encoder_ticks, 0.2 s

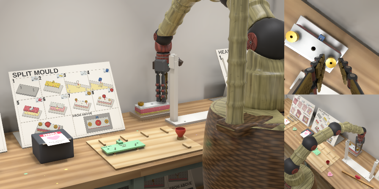R joints 14 53 22 54 0 52 -45, 769 -180 79, -1 0 -100, 52 -86 -1, 35. Torso joints 262. Camera -741 958 604, 80 -54 -26, -56 -83 -1
2206,2651,2294,2660,2052,2634,1534,35,262

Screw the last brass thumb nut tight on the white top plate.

2205,2656,2292,2656,2049,2637,1224,35,262
